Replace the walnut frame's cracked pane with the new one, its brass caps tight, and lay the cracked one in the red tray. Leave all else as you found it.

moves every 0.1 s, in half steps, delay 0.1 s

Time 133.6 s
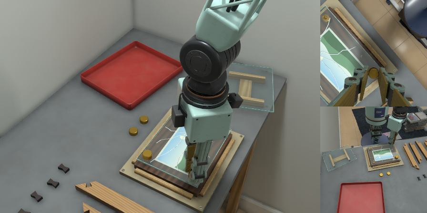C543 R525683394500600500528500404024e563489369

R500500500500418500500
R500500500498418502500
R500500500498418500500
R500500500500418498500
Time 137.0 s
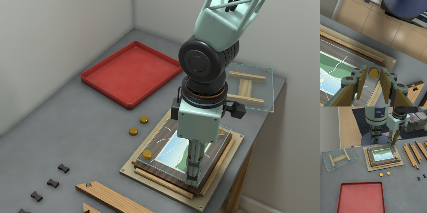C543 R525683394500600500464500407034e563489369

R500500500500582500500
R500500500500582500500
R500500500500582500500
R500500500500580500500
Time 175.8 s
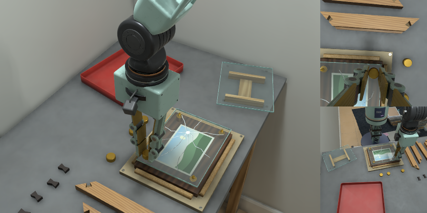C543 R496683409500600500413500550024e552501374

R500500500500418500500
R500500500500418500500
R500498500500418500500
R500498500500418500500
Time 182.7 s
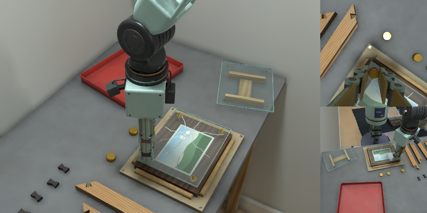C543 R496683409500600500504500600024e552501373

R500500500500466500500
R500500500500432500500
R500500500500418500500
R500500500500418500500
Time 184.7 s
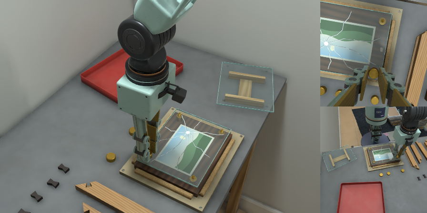C543 R496683409500600500468500405024e553501374

R500500500500418500500
R500500500500418500500
R500500500500418500500
R500498500500418500500
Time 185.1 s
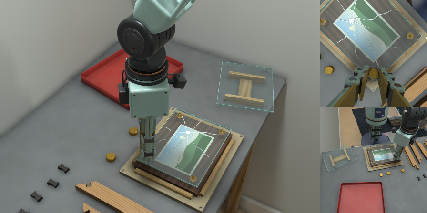C543 R496683409500600500529500404024e553501374

R500500500500418500500
R500500500500418500500
R500498500500418500500
R500498500500418500500
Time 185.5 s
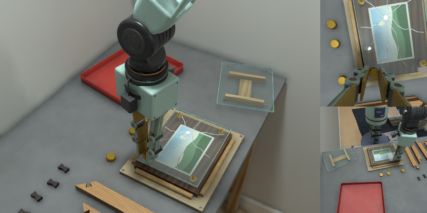C543 R496683409500600500579500439024e553501373

R500500500500418500500
R500500500500418500500
R500498500500418500500
R500498500500418500500
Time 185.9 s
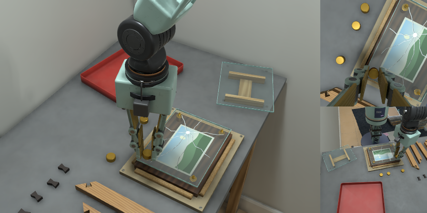C543 R496683409500600500600500496024e553501373

R500500500500418500500
R500500500500424500510
R500500500500452500500
hold
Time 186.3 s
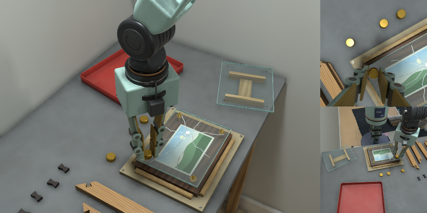C543 R496682409500600500589500546027e553500373

hold
hold
hold
R500500500500534500500
R500500500500568500500
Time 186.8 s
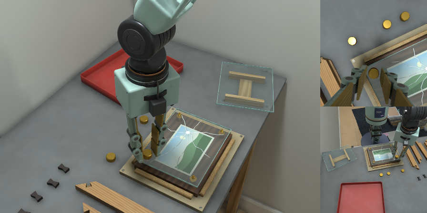C543 R496682409500600500590500544034e553500373

R500500500500582500500
R500500500500582500500
R500500500500584500500
R500500500500584500500
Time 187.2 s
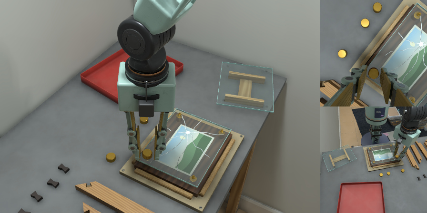C543 R496682409500600500600500493034e553500373

R500500500500582500500
R500500500500580500500
R500500500500582500500
R500500500500582500500
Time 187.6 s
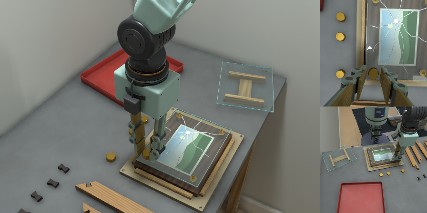C543 R496682409500600500572500431034e553501373

R500500500500582500500
R500500500500582500500
R500500500500582500500
R500500500500582500500
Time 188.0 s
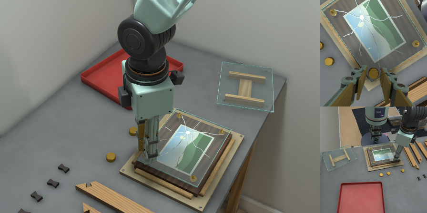C543 R496682409500600500518500402034e553501373

R500500500500582500500
R500500500500582500500
R500500500500582500500
R500500500500580500500
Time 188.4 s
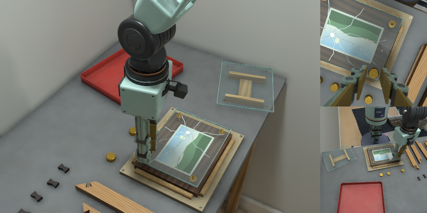C543 R496682409500600500465500406034e553501374

R500500500500580500500
R500500500500582500500
R500500500500582500500
R500500500500582500500
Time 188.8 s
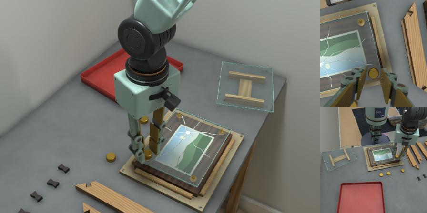C543 R496682409500600500413500450034e553500374

R500500500500582500500
R500500500500582500500
R500500500500582500500
R500500500500582500500
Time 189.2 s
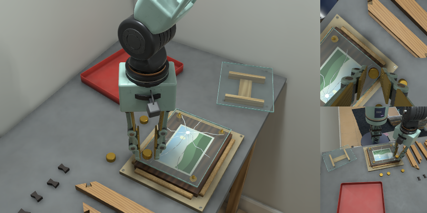C543 R496682409500600500400500509034e553500374

R500500500500582500500
R500500500500582500500
R500500500500582500500
R500500500500582500500
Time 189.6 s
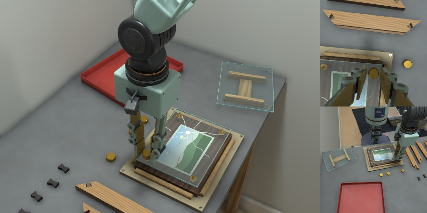C543 R496682409500600500424500565034e553501374

R500500500500580500500
R500500500500580500500
R500500500500582500500
R500500500500576500466
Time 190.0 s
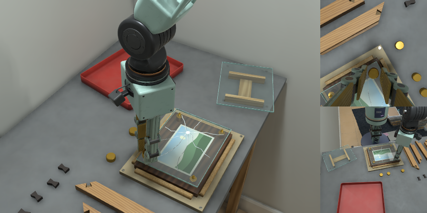C543 R496682409500600500475500597034e553501374

R500500500500548500500
hold
hold
hold
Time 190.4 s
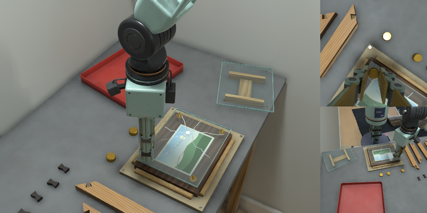C543 R496682409500600500505500600024e553501374

R500500500500500500500
hold
hold
R500498500500466500500
R500498500500432500500
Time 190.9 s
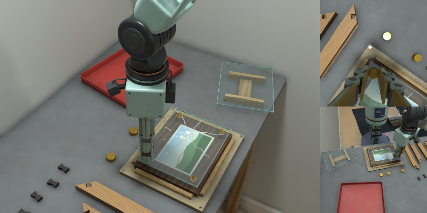C543 R496682409500600500495500600024e553501374

R500498500500418500500
R500498500500418500500
R500498500500418500500
R500498500500418500500
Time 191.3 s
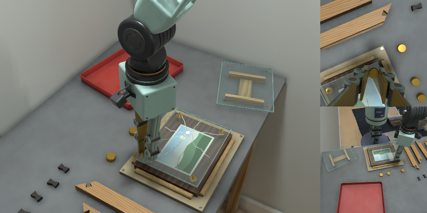C543 R496682409500600500438500579024e553501374

R500498500500418500500
R500498500500418500500
R500498500500418500500
R500498500500418500500
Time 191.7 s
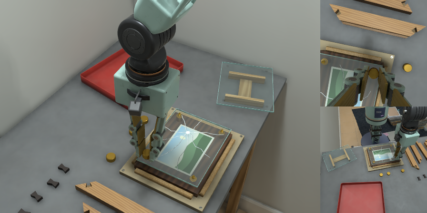C543 R496682409500600500404500529024e553500373

R500498500500418500500
R500498500500418500500
R500498500500418500500
R500498500500418500500
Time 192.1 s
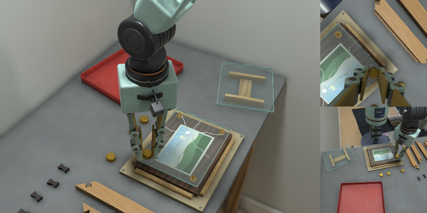C543 R496682409500600500405500468024e553500373

R500498500500418500500
R500498500500418500500
R500498500500418500500
R500498500500418500500
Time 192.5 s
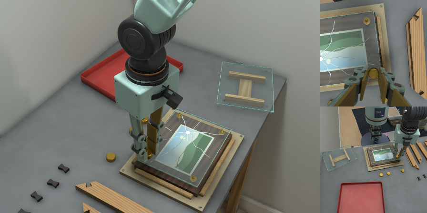C543 R496682409500600500441500419024e553500373

R500498500500418500500
R500498500500418500500
R500498500500418500500
R500498500500418500500
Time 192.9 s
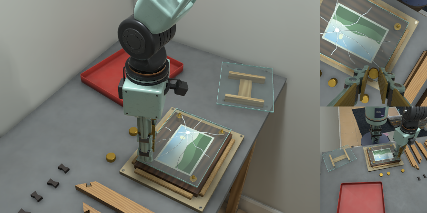C543 R496682409500600500499500400024e553500373

R500498500500418500500
R500498500500418500500
R500498500500418500500
R500498500500418500500
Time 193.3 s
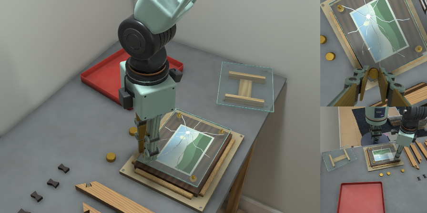C543 R496682409500600500551500414024e553500373

R500498500500418500500
R500498500500418500500
R500498500500418500500
R500498500500418500500
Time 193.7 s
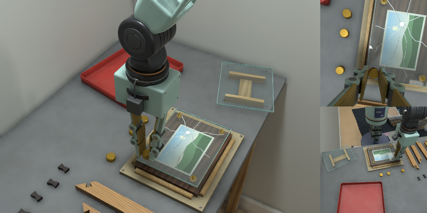C543 R496682409500600500594500466024e553500373

R500498500500418500500
R500500500500418500500
R500500500500420500500
R500500500500424500500
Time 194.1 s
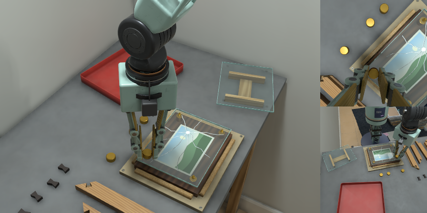C543 R496682409500600500598500519024e553500373

R500496500500452500500
R500494500
R500492500500498500500
R500492500
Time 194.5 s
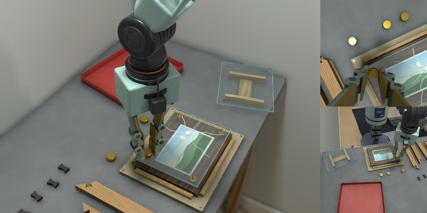C543 R496681409500600500589500546024e553500373

R500494500
R500496500
hold
hold
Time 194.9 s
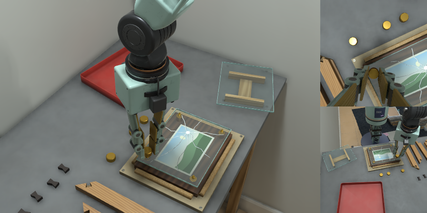C543 R496680409500600500589500546024e554499373

R498498502500502500500
R495494508500504500500
R485488519500510500500
R472486532500516500500
R456488547500522498500
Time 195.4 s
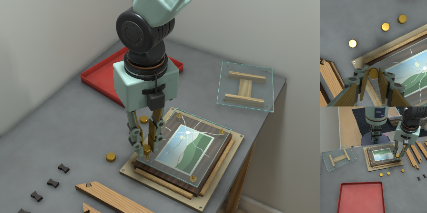C543 R495679411500600500590500543024e554499373

R448496556500526500500
R448514556500528502500
R454534551502528502500
R465552539504528502500
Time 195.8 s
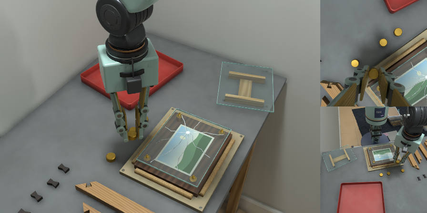C543 R484679423502600498597499523024e548510381

R476560526504528502500
R487558515504526504500
R493548510504520504500
R498532504504512504500
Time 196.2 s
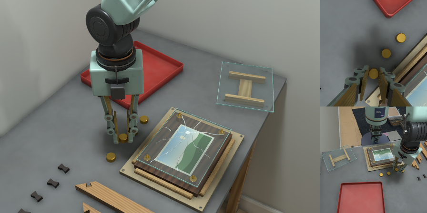C543 R479691429501600499600499503024e543520385

R500522500502508502500
hold
R500504500500500500520
hold
